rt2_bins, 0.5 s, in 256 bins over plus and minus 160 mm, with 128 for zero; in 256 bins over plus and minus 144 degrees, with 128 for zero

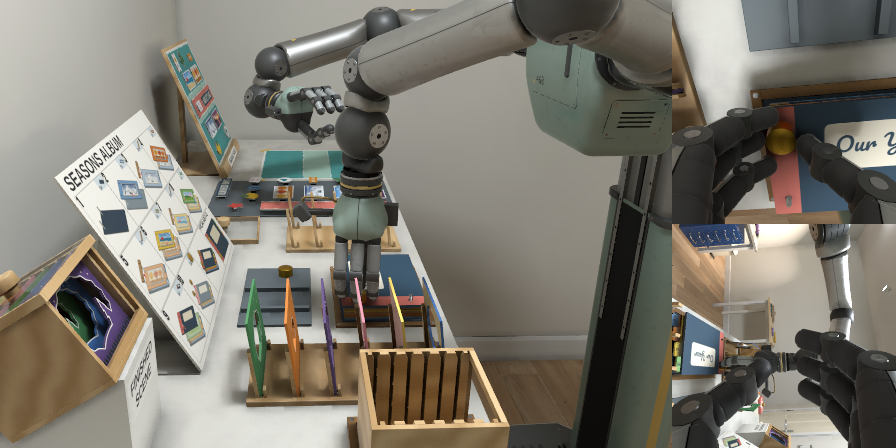R 531 -92 229, -55 84 -1, -1 0 100, 20, tips 0 -20 145, 23 18 146, 0 18 147, -23 18 147. L 512 264 49, 0 1 -100, -21 -98 -1, 24, tips 0 19 144, 23 -13 145, 0 -23 147, -23 -12 145. Base. Camera 628 1124 471, -9 -93 -35, -100 9 1

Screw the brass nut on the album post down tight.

0 128 128 128 128 128 128 215 128 128 128 128 128 128 128 128 128 128 128 128 129 129 128 128 128 185 186 128 133 129 128 121 130 128 128 128 128 120 129 128 128 128
